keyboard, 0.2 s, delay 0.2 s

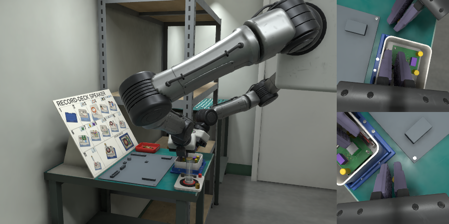R 85 386 1144, -47 79 -40, -65 0 76, 8. L 64 359 1059, 13 74 66, 98 0 -20, 8. Base. Camera 410, 0 18 98, 100 -1 0

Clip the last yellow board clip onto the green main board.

R> x8 L> z15
